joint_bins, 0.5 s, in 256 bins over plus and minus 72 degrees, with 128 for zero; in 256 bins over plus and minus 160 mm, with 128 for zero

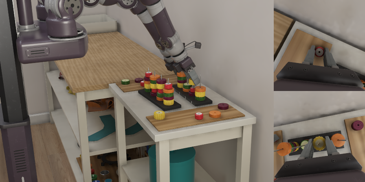R joints -19 70 14 69 -100 9 -64, 613 -33 85, 50 1 -87, 1 -100 0, 41. L joints -2 96 -10 62 -71 9 -95, 663 203 25, 49 13 -86, 25 -97 0, 32. Torso joints 906. Base. Camera -131 -1592 638, 28 90 -33, 95 -31 -4

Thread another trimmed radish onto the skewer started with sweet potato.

128 133 126 125 129 128 127 151 128 129 127 127 133 128 123 77 128 128 128 128
